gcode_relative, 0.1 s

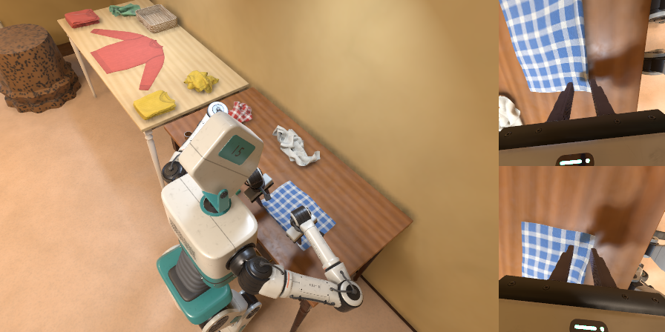R 394 -157 841, 26 1 -97, -97 -4 -26, 36. L 383 92 841, 30 0 -95, -95 -4 -30, 36. Base. Camera -229 -516 2118, 41 49 -77, 79 -61 3

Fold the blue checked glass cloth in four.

T1 G91 G1 X4.6 Y1.8 Z-0.1 A-0.5 B0.9 C2.8 S36.2
T2 G91 G1 X0.4 Y-1.7 Z-0.1 A-0.9 B0.4 C2.8 S36.2
